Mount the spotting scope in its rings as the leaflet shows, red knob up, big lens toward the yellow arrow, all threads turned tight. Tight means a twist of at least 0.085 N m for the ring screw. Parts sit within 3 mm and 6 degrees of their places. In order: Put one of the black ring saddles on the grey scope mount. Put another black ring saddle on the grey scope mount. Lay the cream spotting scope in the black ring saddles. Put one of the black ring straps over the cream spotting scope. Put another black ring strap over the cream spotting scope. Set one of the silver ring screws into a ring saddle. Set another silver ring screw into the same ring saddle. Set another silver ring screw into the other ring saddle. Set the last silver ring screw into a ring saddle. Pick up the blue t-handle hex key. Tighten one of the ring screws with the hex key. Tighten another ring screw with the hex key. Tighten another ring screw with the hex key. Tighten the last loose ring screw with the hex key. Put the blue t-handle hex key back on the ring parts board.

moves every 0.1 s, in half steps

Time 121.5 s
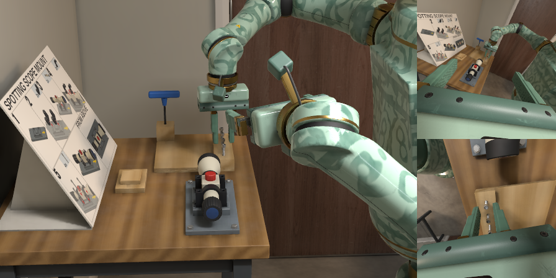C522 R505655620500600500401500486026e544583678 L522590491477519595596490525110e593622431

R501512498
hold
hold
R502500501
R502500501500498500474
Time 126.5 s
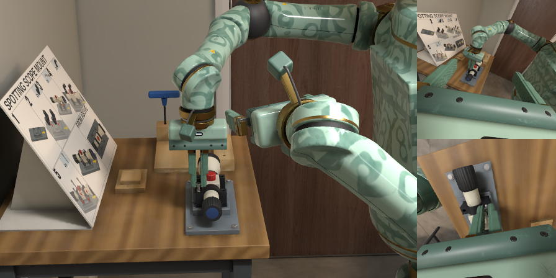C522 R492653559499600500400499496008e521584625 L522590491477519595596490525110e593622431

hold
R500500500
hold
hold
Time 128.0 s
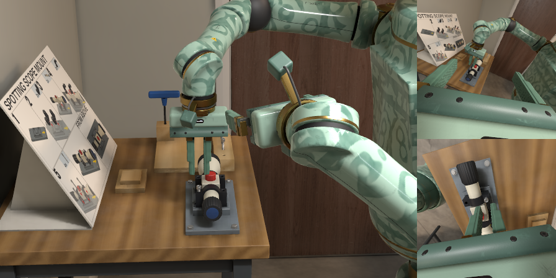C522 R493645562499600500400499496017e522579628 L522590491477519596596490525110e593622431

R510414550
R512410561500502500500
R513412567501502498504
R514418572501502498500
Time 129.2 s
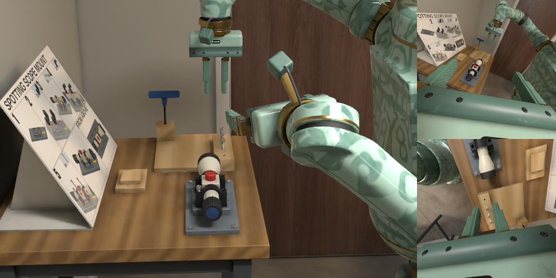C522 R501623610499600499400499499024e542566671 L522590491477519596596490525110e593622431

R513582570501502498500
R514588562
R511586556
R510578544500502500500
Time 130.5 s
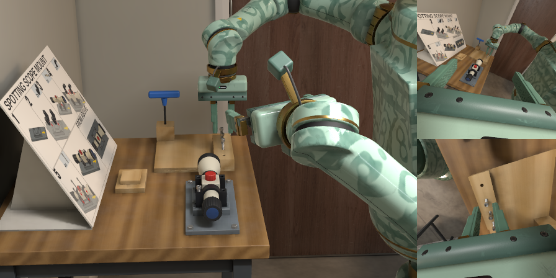C522 R505652629500600500400500501024e550582684 L522590491477519595596490525110e593622431

R500516500
R500520500
R501518498
R501510498
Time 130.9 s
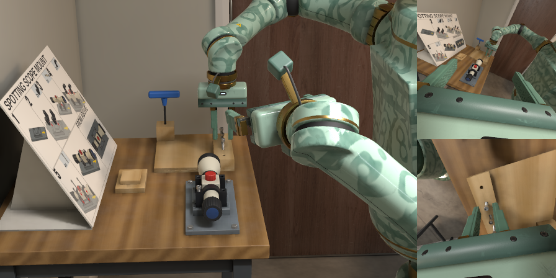C522 R505656629500600500400500501024e549583683 L522590491477519595596490525110e593622431

R502504501
hold
hold
R500500500500500500475
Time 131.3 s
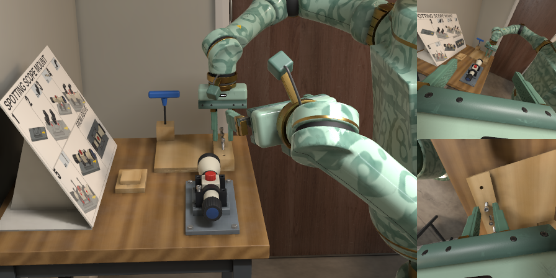C522 R505657629500600500400500501024e549584683 L522590491477519595596490525110e593622431

hold
hold
hold
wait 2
R501494498
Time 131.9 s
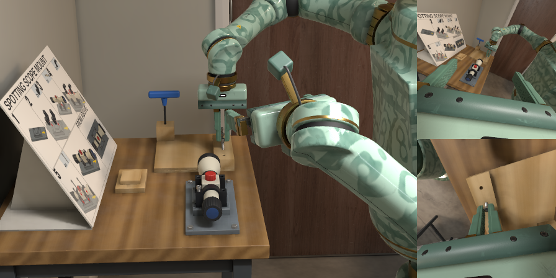C522 R505657629500600500400500501008e549584683 L522590491477519595596490525110e593622431

R500488500
R500478500
R502470501
R503464500
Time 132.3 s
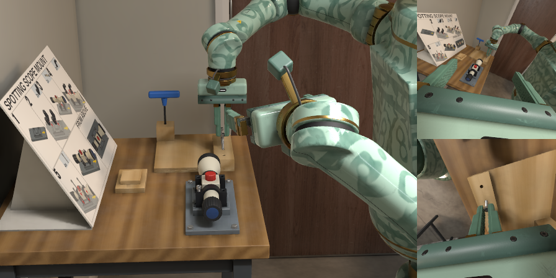C522 R505653629500600500400500501008e550582683 L522590491477519596596490525110e593622431

R501462498
R500466487
R500470473
R501476451500498500500
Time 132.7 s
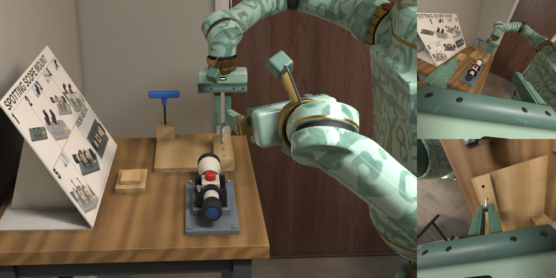C522 R505646626500600500400500501008e549579682 L522590491477519595596490525110e593622431

R500480433
R499486414500498500500
R498488402
R502490397499498502500
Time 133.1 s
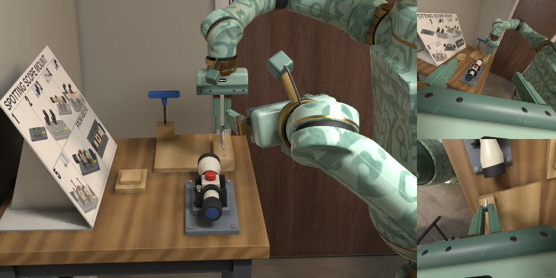C522 R504642608500600500400500500008e539577671 L522590491477519595596490525110e593622431

R503488395499498502500
R500488396
R498488394500498500500
R500490396499496502500
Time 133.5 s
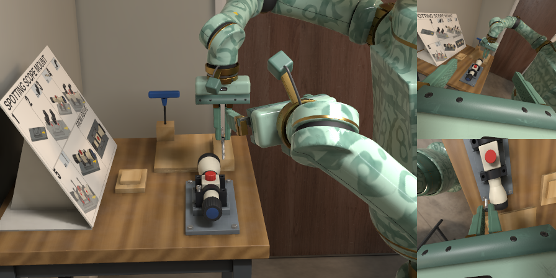C522 R505640586500600501400500498008e528575654 L522590491477519595596490525110e593622431

R502490397
R500494406
R499502417499498502500
R499510437
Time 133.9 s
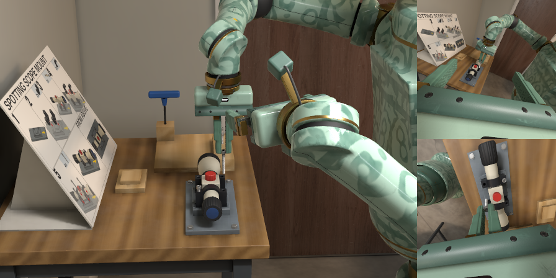C522 R505639566500600501400500497008e523575635 L522590491477519595596490525110e593622431

R499516457
R498516479
R499514494
R500508500
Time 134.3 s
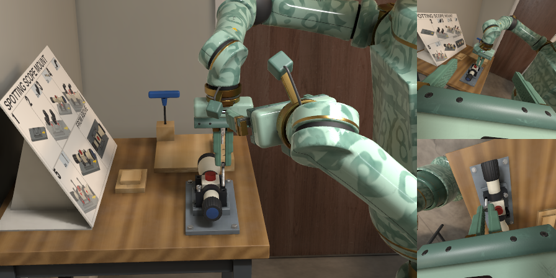C522 R505642560499600500400499496008e522577629 L522590491477519595596490525110e593622431

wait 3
R502500501
hold
R502504501
R500506500
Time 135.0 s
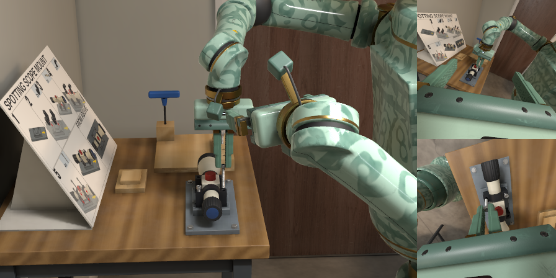C522 R505643560499600500400499496008e522578630 L522590491477519596596490525110e593622431

R500510500
R500514500
R502524501
R502532501497500500500
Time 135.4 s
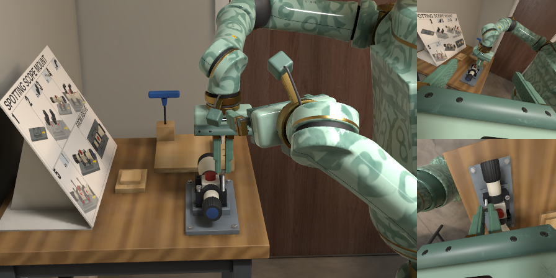C522 R504647560499600500400499496008e521580629 L522590491477519595596490525110e593622431

R500534500
R500530500
R500520500
R502512501
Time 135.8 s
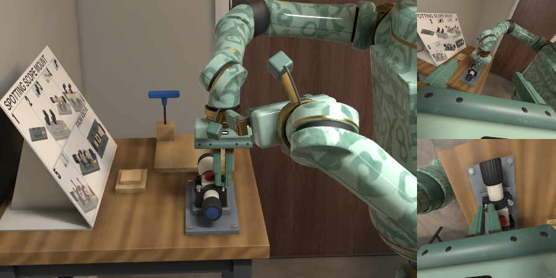C522 R504653560499600499400499496008e521584630 L522590491477519595596490525110e593622431

hold
hold
hold
R500498500500500500510
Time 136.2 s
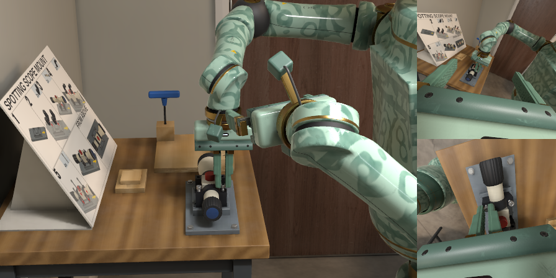C522 R504654560499600499400499496008e521584630 L522590491477519595596490525110e593622431

R500498500500500500509
hold
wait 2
R503500500
hold
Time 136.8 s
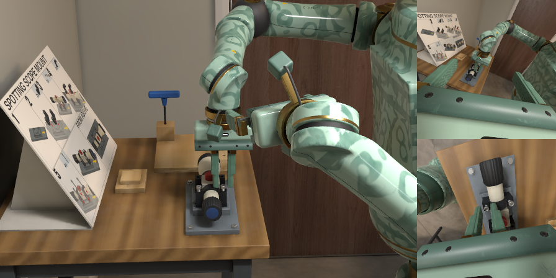C522 R505654560499600499400499496017e521584630 L522590491477519595596490525110e593622431

hold
hold
R500490503
R501476506
R501458518
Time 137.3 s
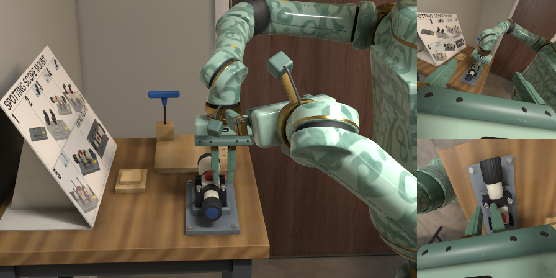C522 R505650561499600499400499496017e521583630 L522590491477519596596490525110e593622431

R501444533501498498500
R501430553
R501424570500496500503
R501426583500496500500
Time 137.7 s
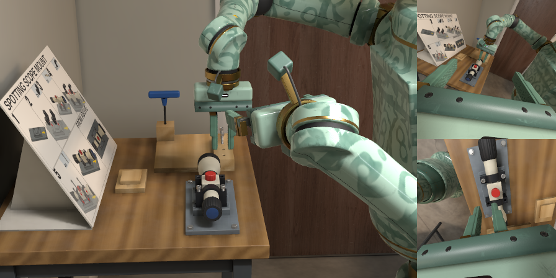C522 R504636573499600499400499494020e524574641 L522590491477519596596490525110e593622431

R502430588501496498500
R503440594501494498500
R501452600501494498504
R500472604501494498500
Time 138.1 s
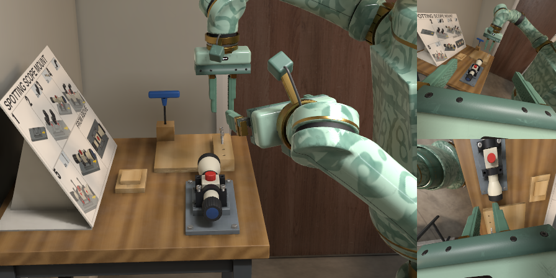C522 R504624593499600499401499490024e533567658 L522590491477519596596490525110e593622431

R502492606501494498500
R502514606503494500500
R501534603503496500500
R502552598501496498500
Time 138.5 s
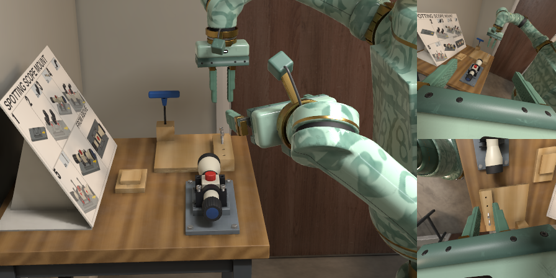C522 R504628615499600499401499486024e543569674 L522590491477519596596490525110e593622431

R501564593501494498500
R501572586
R503574577501496498500
R502568564
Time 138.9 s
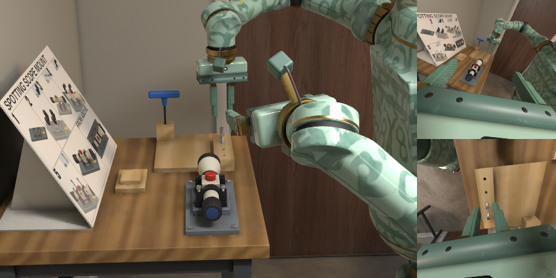C522 R504644632501600499402501483024e552578685 L522590491477519595596490525110e593622431

R502558548502498501500
R501540528502498501500
R500524513
R499510504
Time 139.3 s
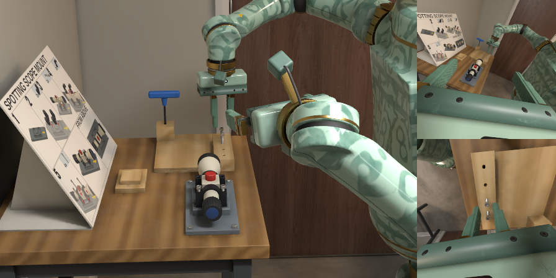C522 R504652638500600500402500482024e555582688 L522590491477519595596490525110e593622431

hold
hold
R501504498
R501510498
R500518500
